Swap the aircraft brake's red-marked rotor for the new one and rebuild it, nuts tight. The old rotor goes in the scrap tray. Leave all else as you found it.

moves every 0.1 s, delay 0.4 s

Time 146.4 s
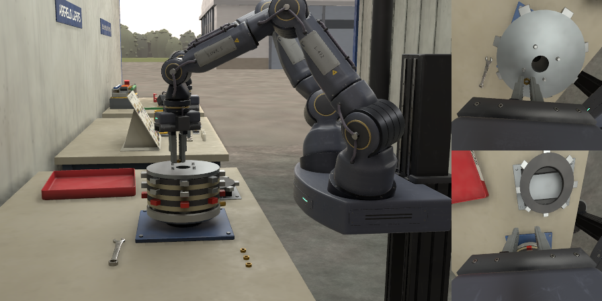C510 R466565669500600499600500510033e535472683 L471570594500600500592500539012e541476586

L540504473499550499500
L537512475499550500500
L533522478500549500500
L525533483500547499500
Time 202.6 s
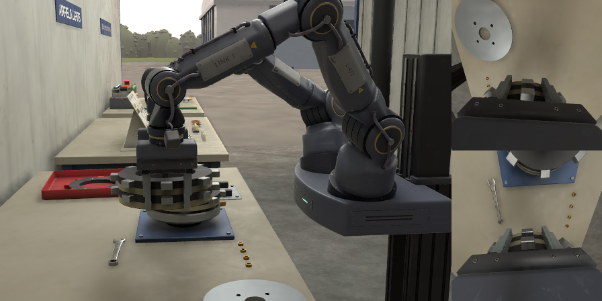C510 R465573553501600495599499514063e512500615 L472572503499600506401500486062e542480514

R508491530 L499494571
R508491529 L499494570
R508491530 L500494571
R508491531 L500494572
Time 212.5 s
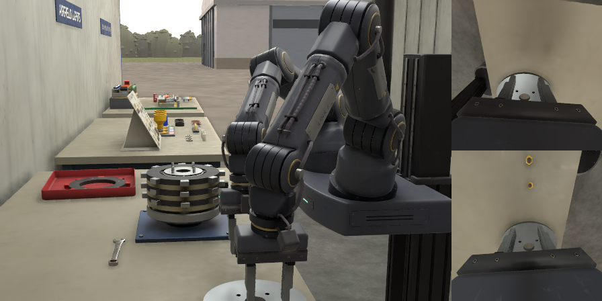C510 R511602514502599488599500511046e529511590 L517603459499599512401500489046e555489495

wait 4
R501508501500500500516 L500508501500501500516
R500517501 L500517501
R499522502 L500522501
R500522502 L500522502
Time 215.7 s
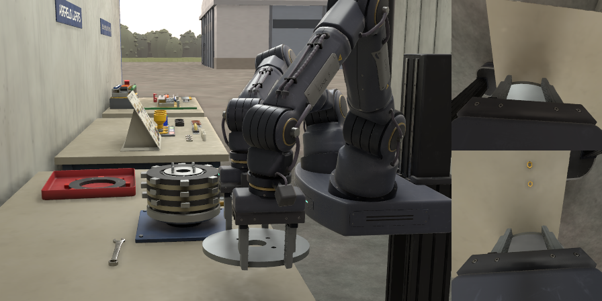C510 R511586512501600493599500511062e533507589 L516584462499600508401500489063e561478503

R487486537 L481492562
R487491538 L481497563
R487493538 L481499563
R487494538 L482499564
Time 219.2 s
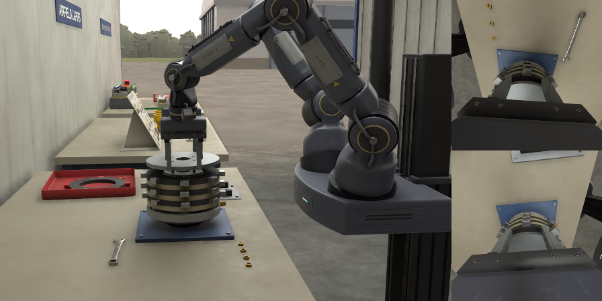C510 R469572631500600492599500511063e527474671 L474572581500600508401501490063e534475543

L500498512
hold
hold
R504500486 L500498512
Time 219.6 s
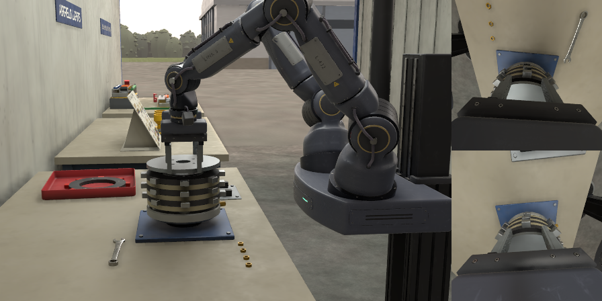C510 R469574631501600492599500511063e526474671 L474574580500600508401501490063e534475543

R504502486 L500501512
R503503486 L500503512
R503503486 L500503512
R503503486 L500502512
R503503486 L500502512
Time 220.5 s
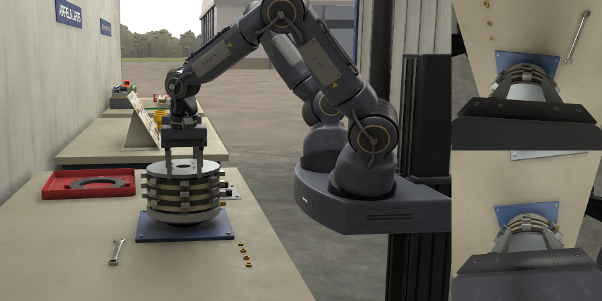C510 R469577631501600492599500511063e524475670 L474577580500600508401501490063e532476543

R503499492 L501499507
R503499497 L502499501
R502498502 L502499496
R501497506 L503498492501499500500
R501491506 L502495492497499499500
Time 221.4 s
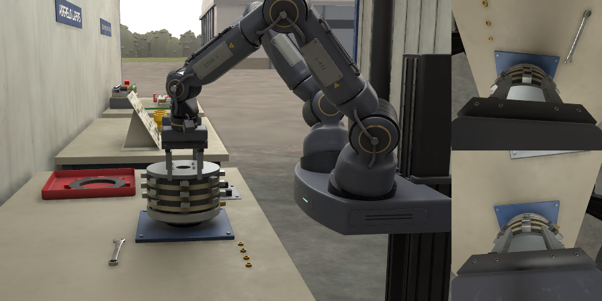C510 R469577632501599489599500511062e525476672 L475578579499599511401500489062e533476541

R497489537504500500500 L523491475499488500500
R496493545502500500500 L530495468500484500500
R496496545 L534498464500482500500
R497497544 L535499463500482500500
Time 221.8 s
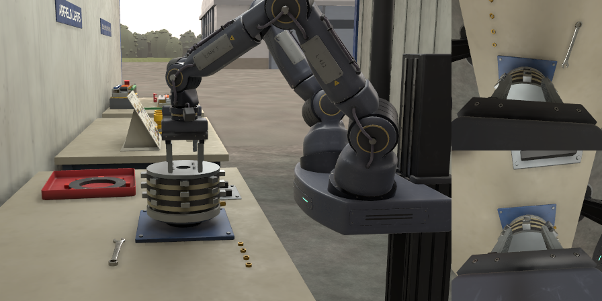C510 R469569635500600496599501511062e529473671 L475572577500600501401500488062e535474544

R497497541 L535500463500482500500
R497497533 L535501463500481499500
R498498522 L534503463500481499500
R500499510 L532510465500481500500
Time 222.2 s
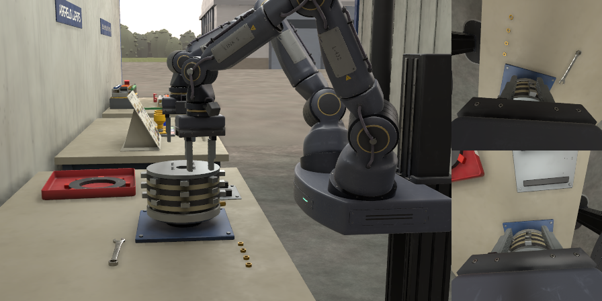C510 R467565653500600500599500511062e533471677 L487569564500600500406500467034e547467537

R501499503 L530519468500480500500
R501499500500501500500 L524530474500481500500
L517538482499483499500
L511545490499485499500
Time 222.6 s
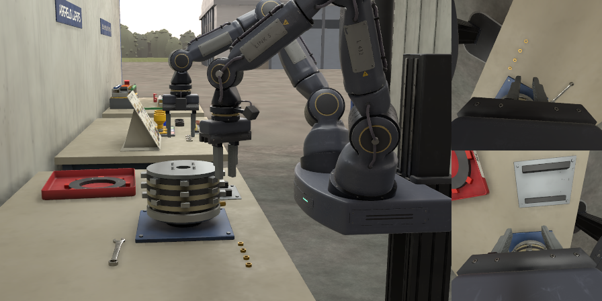C510 R465565667500600500599500511062e535472682 L502570548500600500419500441024e562463530

L504547496500488500500
L502547499500489500500
L501546500500490501500
L501536500500492501500
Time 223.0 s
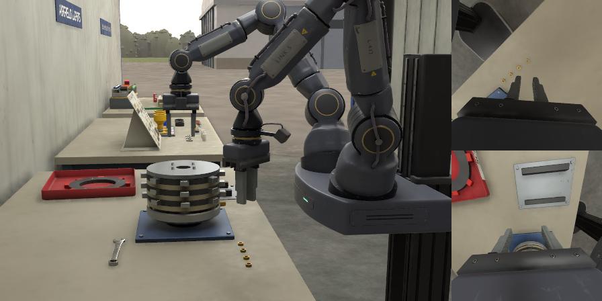C510 R465564668500600500599500510062e535472682 L512583536500600500439500421024e562464528

L501524500500495500500
L501511500500497500500
L501503500
hold
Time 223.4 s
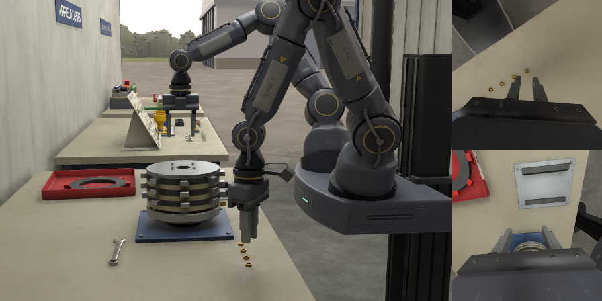C510 R465565668500600500599500510062e535472682 L513604535501600500454501411024e541473530

hold
hold
hold
hold
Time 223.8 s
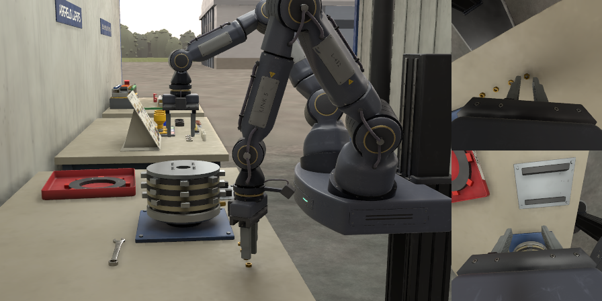C510 R465564668500600500599500510062e535472682 L513611535501600500459501409024e535477531

R501500499 L501500499
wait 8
L500506500
L500512501499500501500
L500513501
L501510500
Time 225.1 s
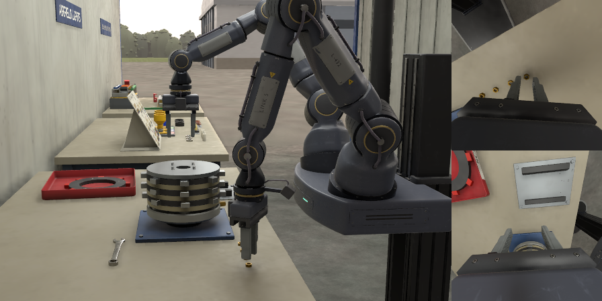C510 R465565668500600500599500510062e535472682 L513611535501600500459501409024e535477531

L501506500
L501502500
hold
L501499500500500500485
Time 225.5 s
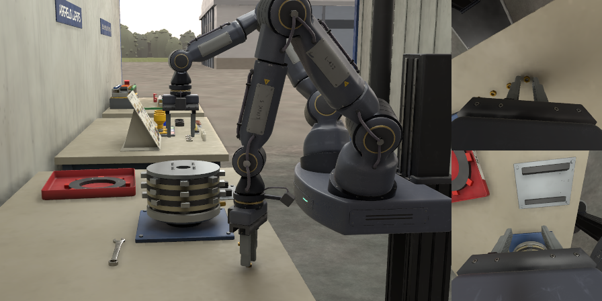C510 R465565668500600500599500510062e535472682 L513616535500600500459500409024e530480533

hold
hold
hold
L501499500500500500495
hold
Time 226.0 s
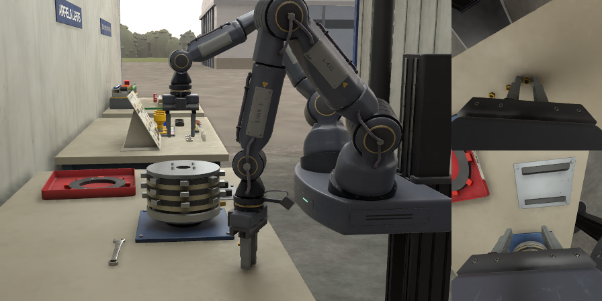C510 R465565668500600500599500510062e535472682 L513617535500600499459500409024e529481533

hold
L501500500500500500504
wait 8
L501489500500498501500
L501478500500496501500
L501467500500489500500
L500458500501482499500
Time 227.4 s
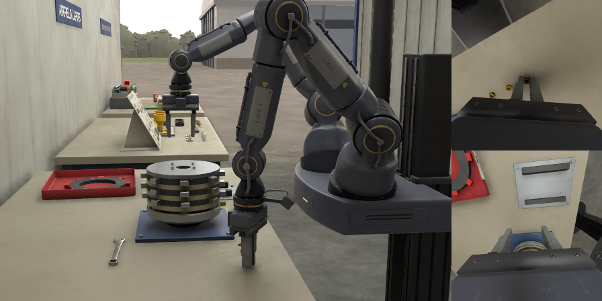C510 R465565668500600500599500510062e535472682 L513617535500600499459500409012e529481533

L501453500501478500500
L501451500500476500500
L500450503500473500500
L497453508500471499500
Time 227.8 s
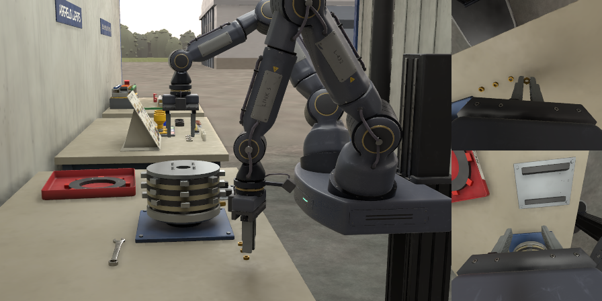C510 R465565668500600500599500510062e535472682 L513606535499600500471499404012e537475533

L491456517500466499500
L486464526500463500500e514494514
L482474534500462500500
L480484540500462500500
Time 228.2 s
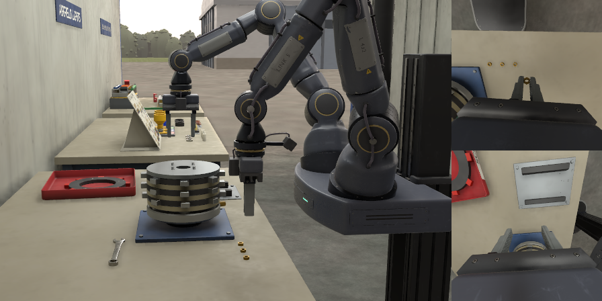C510 R465565668500600500599500510062e535472682 L512584536499600500509500400012e558464534

L478493543500463500500
L478498544500465500500
L478500544500466500500
L478500543501467501500
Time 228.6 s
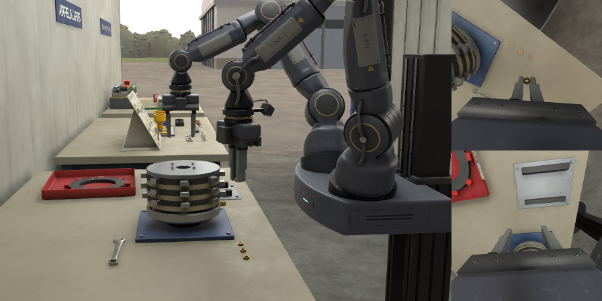C510 R465565668500600500599500510062e535472682 L506570549500600500561500421012e566460539

L478500543501466501500
L478500543500466501500
L477500544500466500500
L478499543501466500500
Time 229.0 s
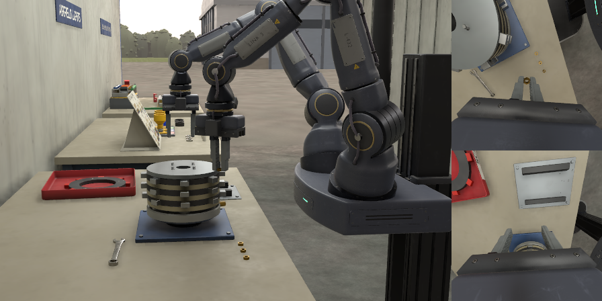C510 R465565668500600500599500510062e535472682 L496569568501600499593499462012e557462554

L480500538501470501500
L484501532500475501500
L491506520500484500500
L497510508500493500500
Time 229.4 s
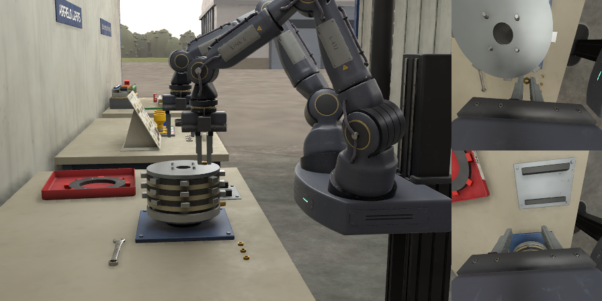C510 R465565668500600500599500510062e535472682 L485569588501600499599499513012e550466572

L500507500
L501502498
hold
hold
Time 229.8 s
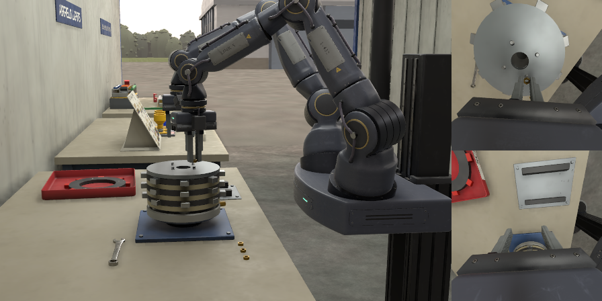C510 R465565668500600500599500510062e535472682 L479571600501600499590499543012e546473585

hold
hold
hold
L502499498
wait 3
L500501500501500501500
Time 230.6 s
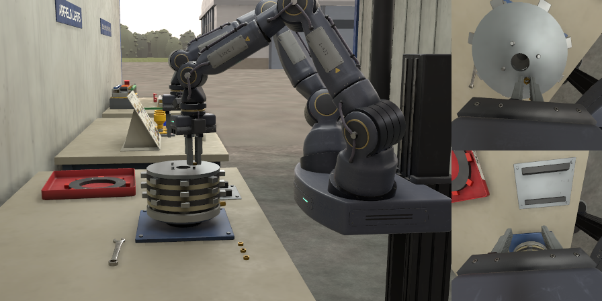C510 R465565668500600500599500510062e535472682 L479573600501600500590500544012e545474586

L500503500
L501504499
L501503499
hold
L501501499
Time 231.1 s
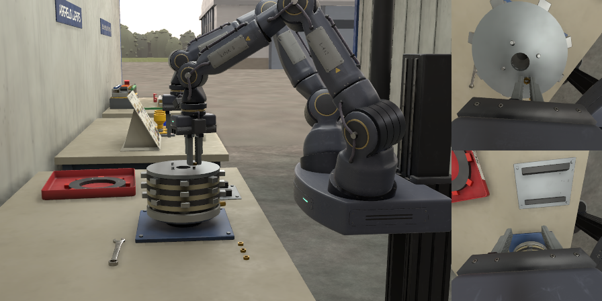C510 R465565668500600500599500510062e535472682 L479573600500600500590500544012e545474585

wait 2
L501501499500523500500
L501501499500547500500
L501501499500555500500
L501501499500556500500
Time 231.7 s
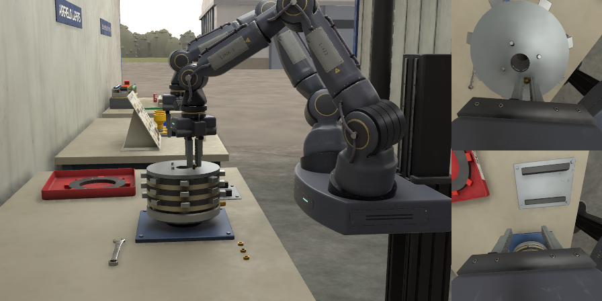C510 R465565668500600500599500510062e535472682 L479574600500600500590500544012e545474586

L501501499501556500500
L501501499501555500500
L501501499500557500500
L501501499500557500500
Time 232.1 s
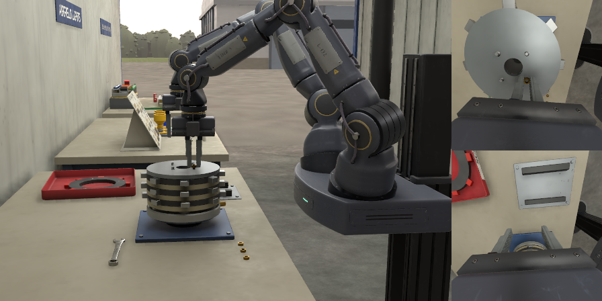C510 R465565668500600500599500510062e535472682 L479574600500600500600500490012e542473580

L501501499500555500500
L501501499500555500500
L501501499500557500500
L501501499500555500500
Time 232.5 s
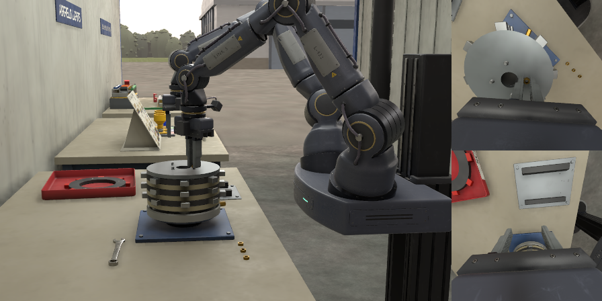C510 R465565668500600500599500510062e535472682 L479574600500600500558500419012e539473571

L501501499500555500500
L501501499500557500500
L501501499500557500500
L501501499500555500500
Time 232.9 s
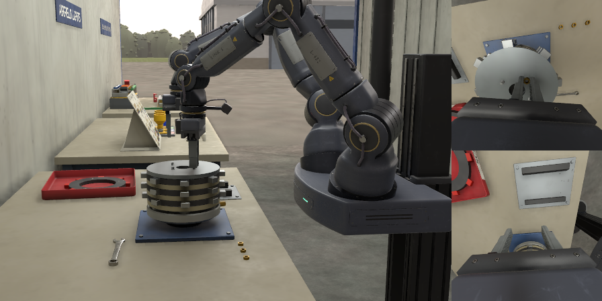C510 R465565668500600500599500510062e535472682 L479574600500600500478500402012e535474563

L501501499500555500500
L501501499500556500500
L501501499500557500500
L501501499500555500500e493507490
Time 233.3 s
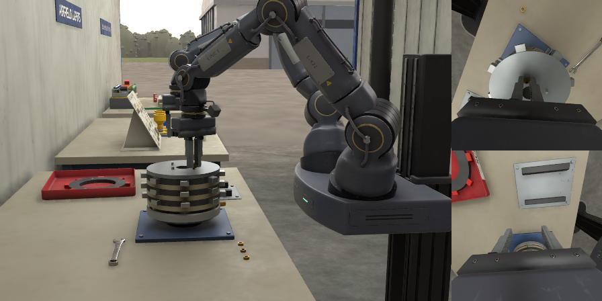C510 R465565668500600500599500510062e535472682 L479574600500600500412500452012e531476557

L501501499500557500500
L501501499500556500500
L501501499500556500500
L501501499500552500500
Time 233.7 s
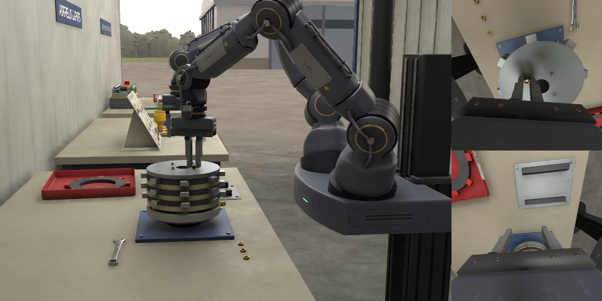C510 R465565668500600500599500510062e535472682 L479574600500600499405500532012e528479550

L501501499500533500500
L501501499500512500500
hold
hold
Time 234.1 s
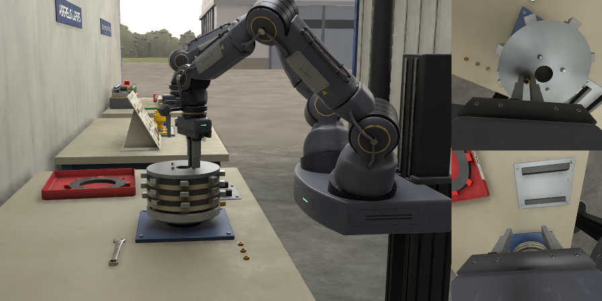C510 R465565668500600500599500510062e535472682 L479574600500600499461500592012e525482545

L501501499500500500510
L501501499500500500507
hold
hold
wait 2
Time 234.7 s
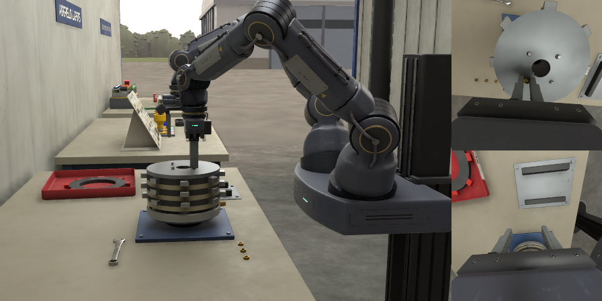C510 R465565668500600500599500510062e535472682 L479574600500600500489500599012e524483544

L501499499500488500500
L501499499500464500500
L501499500500448500500
L501499500500444500500
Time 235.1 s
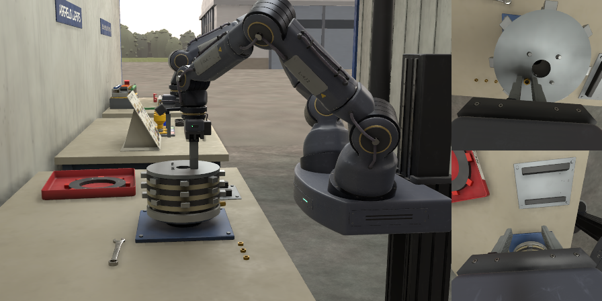C510 R465565668500600500599500510062e535472682 L479575600500600499489500599019e524484544

L501499499500442500500
L501499499500443501500
L501499499500443501500
L501499500500443500500
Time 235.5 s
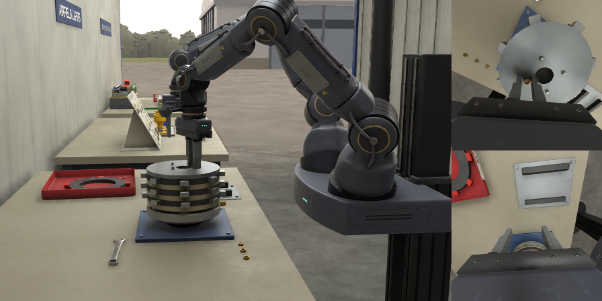C510 R465565668500600500599500510062e535472682 L479575600500600499437501578019e526481547

L501500500500443499500
L501500500500444500500
L501499499500442500500
L502499499500443500500
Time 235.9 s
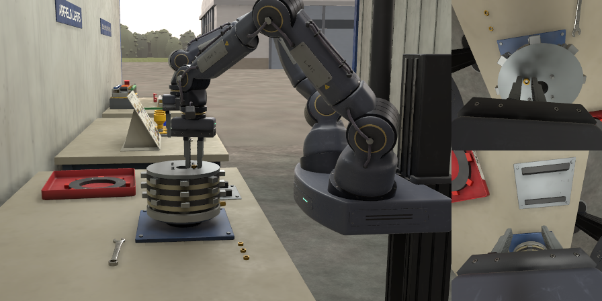C510 R465565668500600500599500510062e535472682 L479575599500600500400500501019e529478552

L501499499500443500500
L501500499500443500500
L501500499500443500500
L502499500500444500500
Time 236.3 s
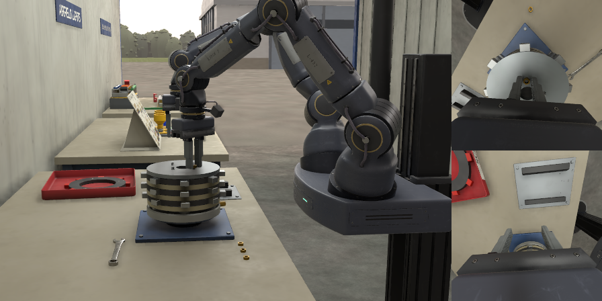C510 R465565668500600500599500510062e535472682 L479575600501600500434500424019e532475559

L501499500500443500500
L501499499500444500500
L501499499500443500500
L501500499500443500500
